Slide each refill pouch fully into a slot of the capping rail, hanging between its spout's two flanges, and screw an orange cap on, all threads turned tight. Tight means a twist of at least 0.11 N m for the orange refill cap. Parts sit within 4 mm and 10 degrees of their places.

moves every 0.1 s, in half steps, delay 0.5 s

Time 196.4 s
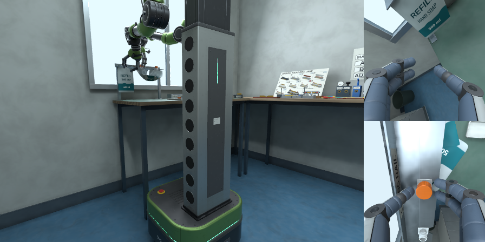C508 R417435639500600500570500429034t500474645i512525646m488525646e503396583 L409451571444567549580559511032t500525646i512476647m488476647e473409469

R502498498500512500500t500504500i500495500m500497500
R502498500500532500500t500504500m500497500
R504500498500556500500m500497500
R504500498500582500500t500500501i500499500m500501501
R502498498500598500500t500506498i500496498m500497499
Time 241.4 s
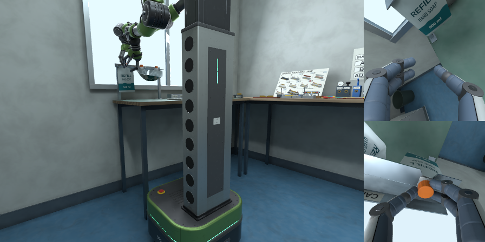C508 R390435618485598511442500418018t500482645i512517646m488517646e471369576 L409451571444567549580559511032t500525646i512476647m488476647e473409469

hold
Rt500507498m500496499
R504498500500498500500t500503499i500498499m500498499
R504498500500494500500t500499500i500500499m500501500
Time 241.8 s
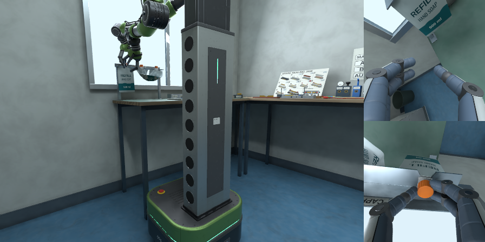C508 R390435618487598512435501424018t500482645i512517646m488517646e469365576 L409451571444567549580559511032t500525646i512476647m488476647e473409469

R504498500500486500500t500498500i500502500m500502500
R504498500500474500500t500497500i500503500m500503500
R504498500500448500500t500496500i500504500m500504500
R506500500500414500500t500495500i500505500m500505500
R506500500500388500500m500505500
R506498502500376500500
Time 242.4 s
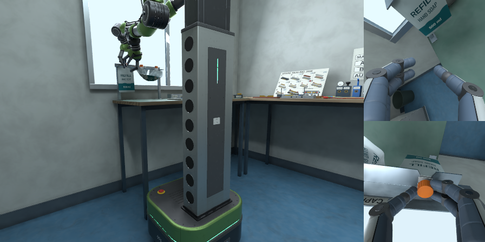C508 R390435618486598511438501421021t500480645i512519646m488518646e470366576 L409451571444567549580559511032t500525646i512476647m488476647e473409469

R504496502500372500500
R504498502500372502500
R502498502500382502500
R502498504502398502500
